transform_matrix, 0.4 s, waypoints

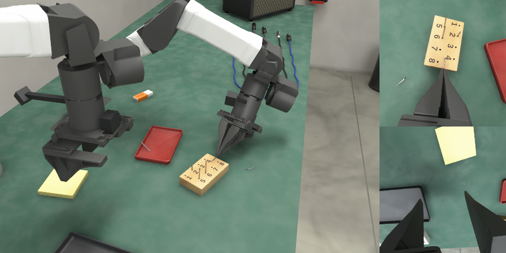R 270 13 114, 2 -3 -100, -10 99 -3, 75. L 476 240 30, -17 -60 -78, -96 29 -1, 1. Camera 632 -357 523, -29 77 -57, 93 36 1
right matrix: -0.994 -0.103 0.022 0.270 -0.104 0.994 -0.031 0.013 -0.019 -0.033 -0.999 0.114; gripper: 0.075
left matrix: -0.228 -0.958 -0.173 0.476 -0.750 0.286 -0.597 0.240 0.621 -0.006 -0.784 0.030; gripper: 0.001

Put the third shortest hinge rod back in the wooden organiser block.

right matrix: -0.994 -0.104 0.022 0.270 -0.104 0.994 -0.031 0.013 -0.018 -0.033 -0.999 0.114
left matrix: -0.334 -0.935 -0.116 0.477 -0.796 0.346 -0.497 0.238 0.505 -0.073 -0.860 0.064; gripper: 0.000
